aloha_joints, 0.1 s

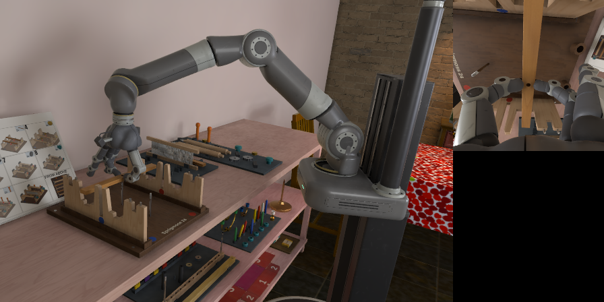R joints -6 45 10 71 -30 75 22, 720 137 104, 2 -1 -100, 90 -44 2, 17, tips 0 -21 157, 30 104 173, 0 19 159, -30 95 176. Torso joints 720. Base. Camera 374 1137 543, 4 -95 -30, -99 -6 9
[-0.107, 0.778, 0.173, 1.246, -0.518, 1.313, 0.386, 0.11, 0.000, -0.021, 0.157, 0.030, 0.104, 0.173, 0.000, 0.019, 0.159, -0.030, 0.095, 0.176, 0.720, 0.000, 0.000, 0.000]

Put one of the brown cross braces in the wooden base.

[-0.107, 0.781, 0.173, 1.247, -0.517, 1.308, 0.387, 0.02, 0.000, -0.012, 0.152, 0.030, 0.105, 0.172, 0.000, 0.002, 0.150, -0.030, 0.095, 0.176, 0.720, 0.000, 0.000, 0.000]
